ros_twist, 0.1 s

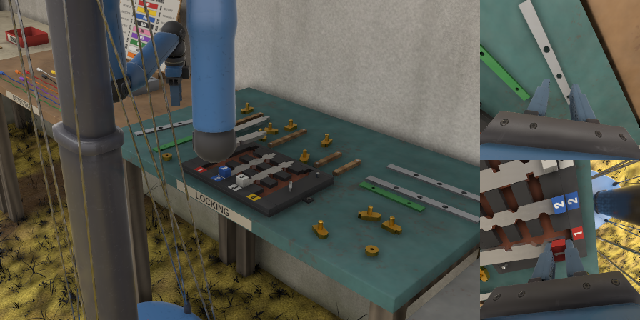R 236 -25 93, -1 0 -100, -100 5 1, 22. L 379 320 90, 0 0 -100, 71 70 0, 37. Base. Camera -714 -1145 769, 61 65 -44, 73 -69 0

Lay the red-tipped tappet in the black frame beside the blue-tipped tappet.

right_twist: {linear: {x: -0.025, y: 0.007, z: -0.098}, angular: {x: 0.01, y: 0.01, z: 0.07}}
right_gripper: {position: 0.000}
left_twist: {linear: {x: 0.000, y: 0.000, z: 0.000}, angular: {x: 0.00, y: 0.00, z: 0.00}}
left_gripper: {position: 0.037}
cmd_vel: {linear: {x: 0.000, y: 0.000}, angular: {z: 0.00}}
